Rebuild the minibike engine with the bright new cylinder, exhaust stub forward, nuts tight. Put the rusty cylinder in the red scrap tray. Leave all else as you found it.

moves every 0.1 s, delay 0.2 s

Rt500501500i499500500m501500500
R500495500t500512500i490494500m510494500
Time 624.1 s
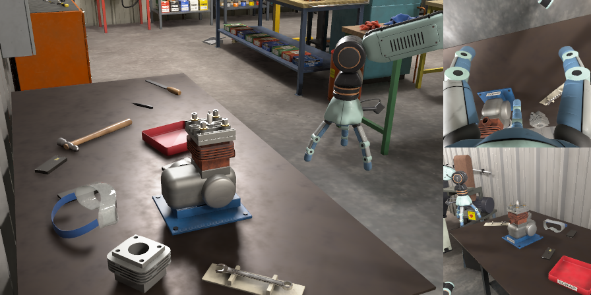C525 R571633534500600501465501406142t500418647i571541647m429541647e652551508

R500487500
R500474500t500511500i491495500m509495500
R500462500t500507499i492495499m508495499
R500454500t500506500i497498500m503498500
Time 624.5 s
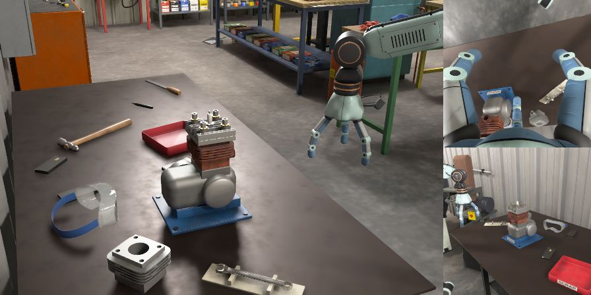C525 R571629534500600501465501406126t500429647i562535647m438535647e652551508

R500452500t500505500i497498500m503498500
R500460500t500498501i495497501m505497501
R500473500t500510502i478488500m522488500
R500485500t500501500i498499500m502499500
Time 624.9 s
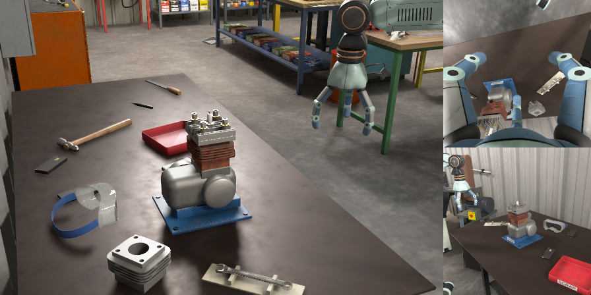C525 R571610534499600501465501406114t500436647i557533647m443533647e654550507

R500494500t500513499i486492499m514492499
Rt500497498i510506499m490506499
hold
hold
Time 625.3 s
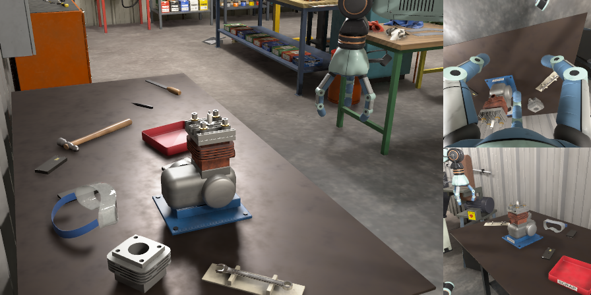C525 R571604534500600501465501406090t500444647i544525647m456525647e654551507

Rt500497500
hold
hold
R500497500
R500490500e500491500
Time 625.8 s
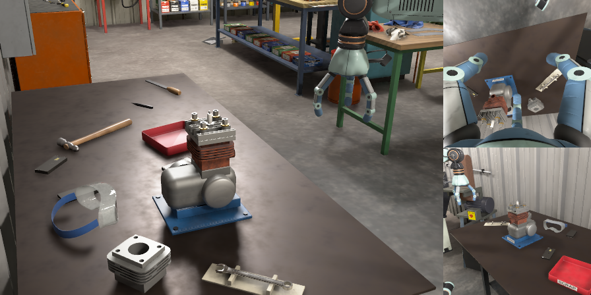C525 R571604534500600501465501406109t500437647i554531647m446531647e654551507

R500482500e500482500
R499478500e500478500
R499480500e500479500
R500483500e500481500
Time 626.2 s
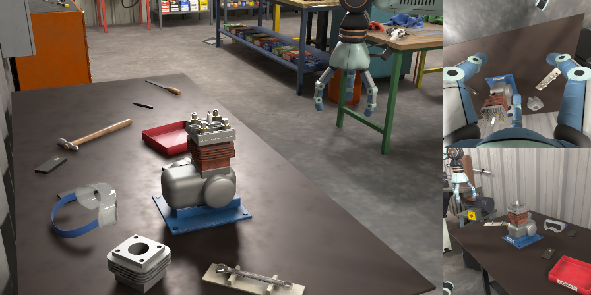C525 R571599534500600501465501406110t500437647i554531647m446531647e654547507

R500492500e500490500
hold
hold
hold
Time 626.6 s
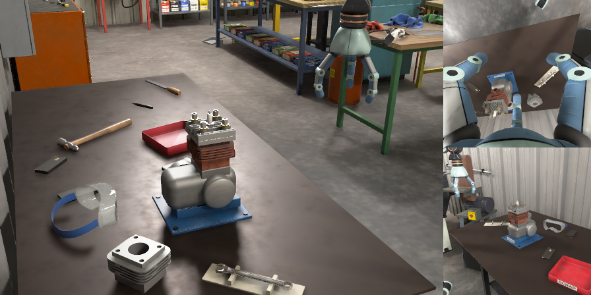C525 R571593534500600501465501406110t500437647i554531647m446531647e653540507

hold
hold
B504499500
B511496500
B521493500
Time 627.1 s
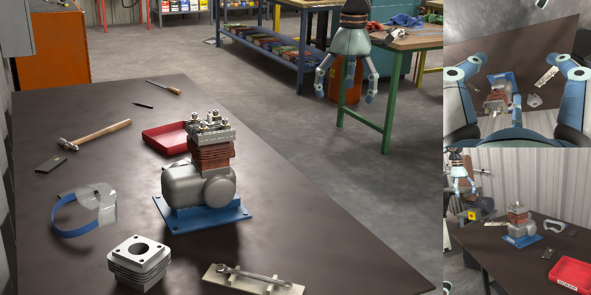C525 R571592534500600501465501406110t500437647i554531647m446531647e653540508

B531489500
B540486500
R498501502 B547484500
B553483500
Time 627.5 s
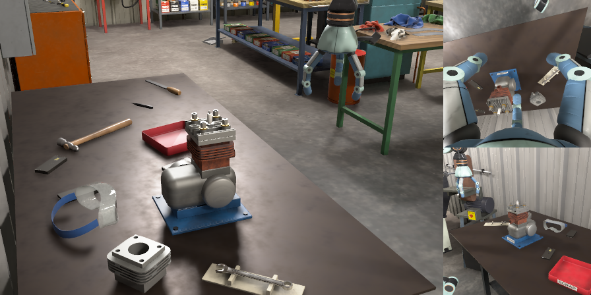C525 R561592542499600501465501406110t500437647i554531647m446531647e643540516

B558481500
B560479500
B563478500
B564478500
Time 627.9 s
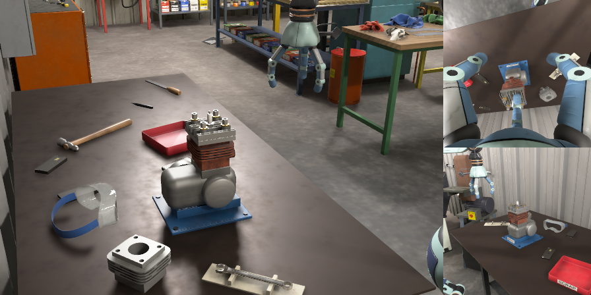C525 R540592559500600501465501406110t500437647i554531647m446531647e622540533

B564479500
B561479500
B558480500
B551483500
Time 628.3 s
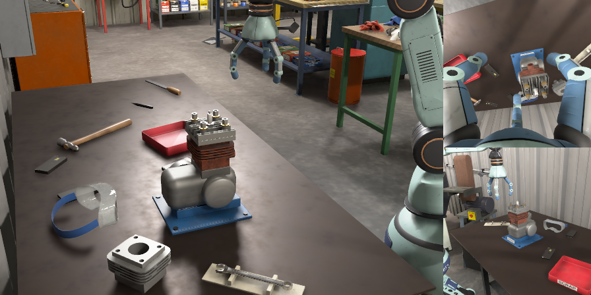C525 R520592575500600501465501406110t500437647i554531647m446531647e605540546

B545485500
B539487500
B531489500
B522492500
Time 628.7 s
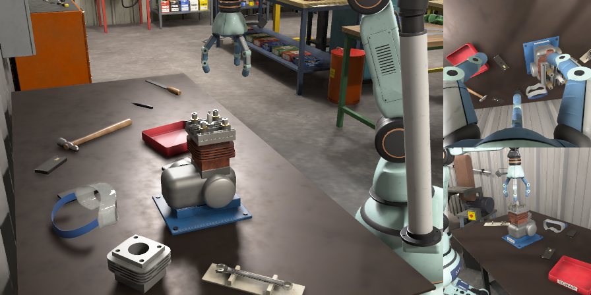C525 R502592590500600501465501406110t500437647i554531647m446531647e586540562

B512496500
hold
hold
hold
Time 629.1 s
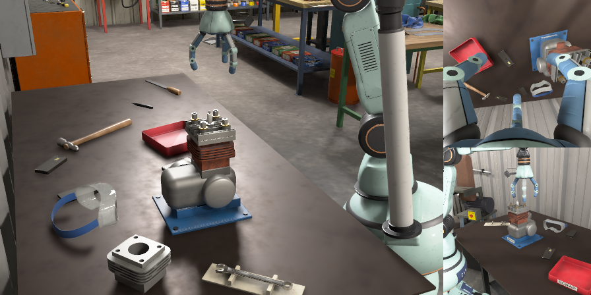C525 R495593596500600501465501406110t500437647i554531647m446531647e578540569

hold
hold
hold
hold
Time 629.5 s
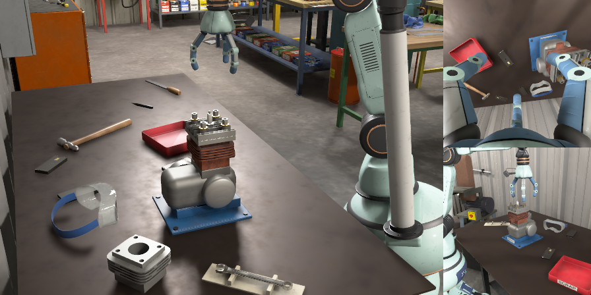C525 R496592595500600501465501406110t500437647i554531647m446531647e578540569

R500500495500504500500t500512500i491495500m509495500
R499500490500508500500t500514500i490494500m510494500
R498499484500513500500i490494500m510494500
R497499479500517500500i490494500m510494500
R497499476500518500500t500502500i490494500m510494500
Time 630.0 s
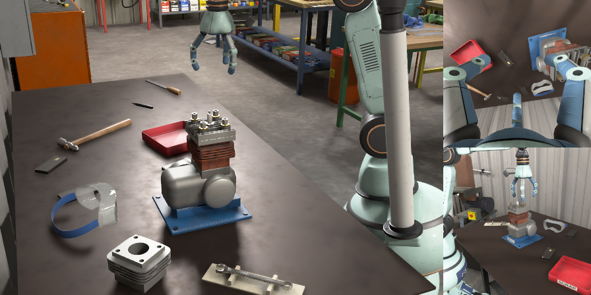C525 R495592592500600501457501410091t500448647i547527647m453527647e579540568

R497499475499518500500t500502500i495497500m505497500
R498499475499519500500t500508500i496497500m504497500
R498499476500519500500t500504500i495497499m505497499
R497499476500519500500t500514498i481489495m519489495
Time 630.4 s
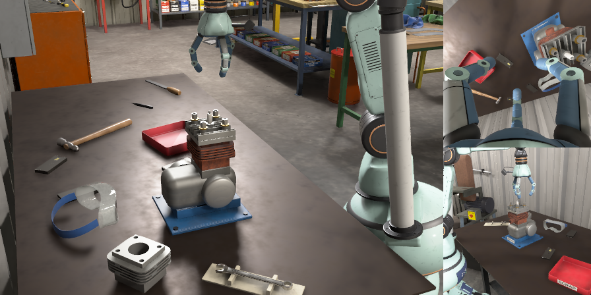C525 R494592583500600501437500423075t500451647i538522647m462522647e579539567

R497500476499519500500t500503500i497498500m503498500
R497500477499518500500t500515497i485491496m515491496
R497499476500519500500t500498501i508505502m492505502
R497499476500519500500t500497501
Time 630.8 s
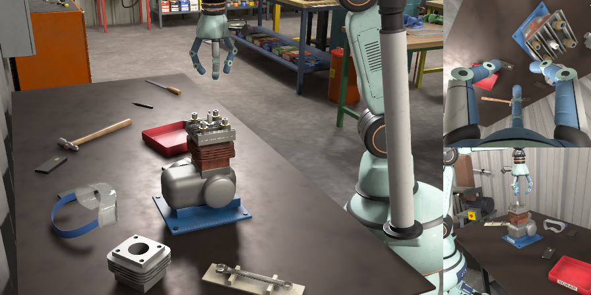C525 R493592573500600501417500444050t500462646i527515644m473515644e579539566

R497499476499519500500
R498499476499518500500
R498499476499518500500
R498499477500518500500
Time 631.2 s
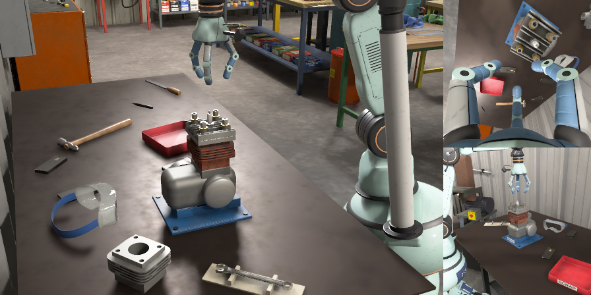C525 R491591561500600501404500473062t500460647i533519646m467519646e577540564

R497500477500518500500
R498500482499514500500
R499500488499510500500
R500499494
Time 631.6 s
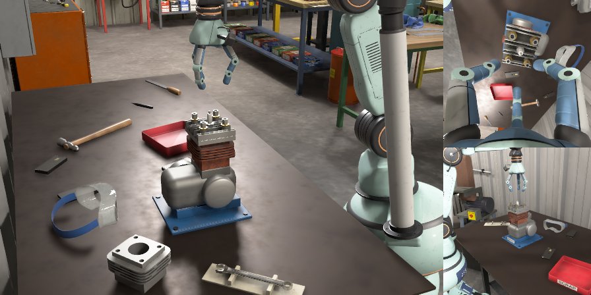C525 R490591550500600501400500499064t500460647i534520646m466520646e575540562

R500500498500502500500
hold
hold
hold
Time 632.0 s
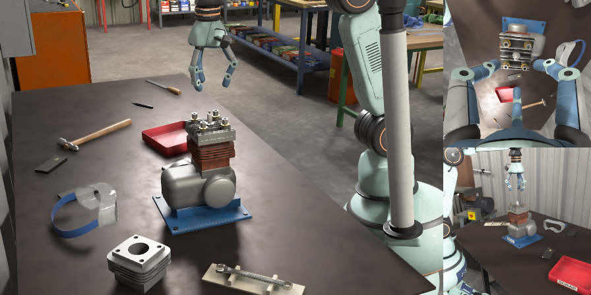C525 R490591548500600500400500507064t500460647i534520646m466520646e575540562

R501501500500505500500t500512500i490494500m510494500
R502503499500511500500
R503505499500520500500t500513499i490494500m510494500
R504506498500527500500t500513500i490494500m510494500
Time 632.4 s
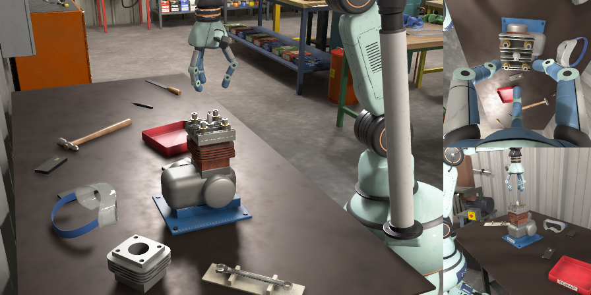C525 R490591548500600500401500512055t500465647i531518647m469518647e575540562

R505508498500531499500t500508500
R505508498500533499500t500508497i490494496m510494496
R505508498500533500500t500503500i497498500m503498500
R505508497500534500500t500508497i491495496m509495496
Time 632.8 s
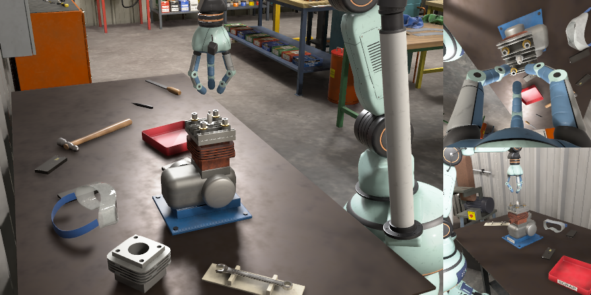C525 R492594547500600500414500551029t500479647i520511647m480511647e576540562

R506509497500534500500t500518492i480489488m520489488
R505509498500534500500t500502499i497498499m503498499
R505508498500533500500t500508496i489494494m511494494
R506508498500534500500t500490505i510506507m490506507
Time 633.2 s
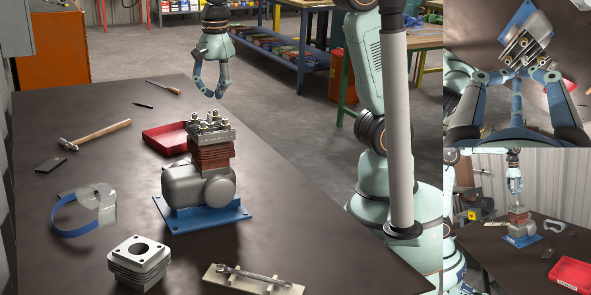C525 R494598546500600500450500587000t500491642i507504640m493504640e579539563

R505508498500533500500
R505508498500534500500
R505509498501534500500
R506509498501534499500
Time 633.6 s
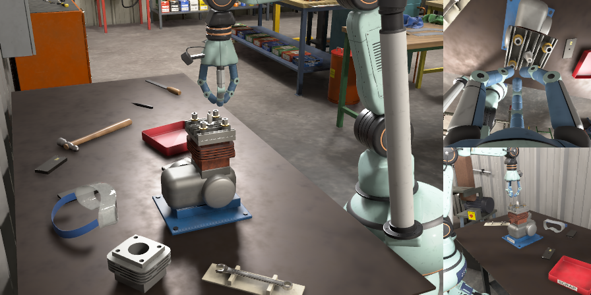C525 R496602545500600500498500600016t500484646i514508646m486508646e581538563

R505508497500532499500
R504507497500530500500
R504506498500523500500
R503503499500515500500
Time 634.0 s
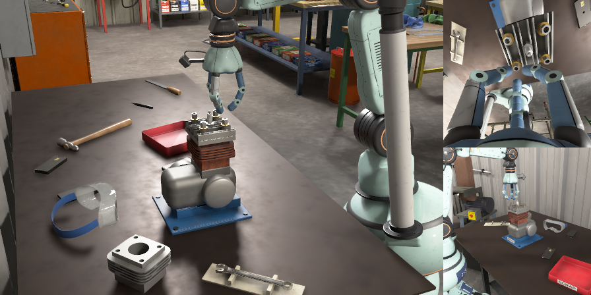C525 R498606544500600500546500589021t500482646i516509647m484509647e582538564

R501501500500508500500
hold
hold
hold
